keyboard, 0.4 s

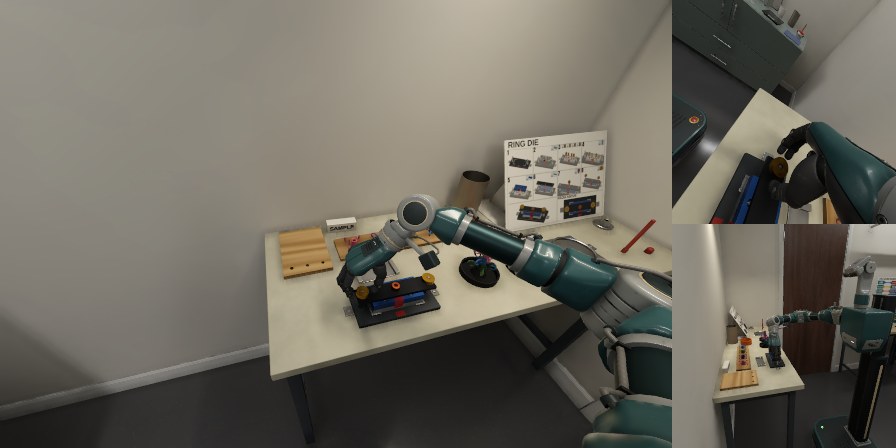R 60 477 362, 1 100 -1, -99 1 -14, 38, tips 15 20 124, 24 73 125, 7 73 125, -10 40 66, -21 39 59. Base. Head -11 38. Camera 552, 0 62 79, 100 0 0

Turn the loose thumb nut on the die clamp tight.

> q48 j1 x14 thumb 0 7 0 index 0 -9 0 middle 0 -7 0
